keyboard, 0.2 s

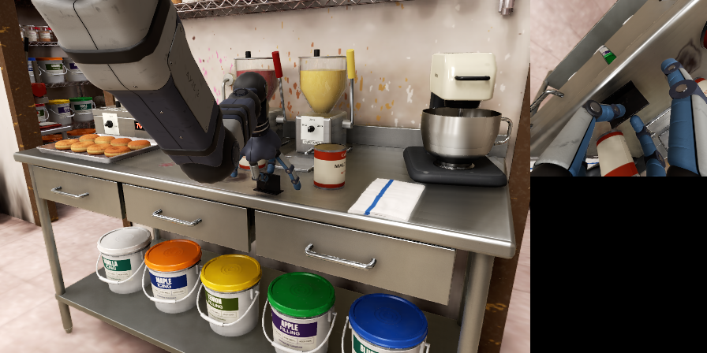R -8 294 908, 9 91 41, 39 -41 83, 19, tips 0 2 140, 86 0 147, 0 38 147, -86 0 147. Base. Camera 336, -1 30 95, 100 2 0

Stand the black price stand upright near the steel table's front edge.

> d1 f7 w5 x1
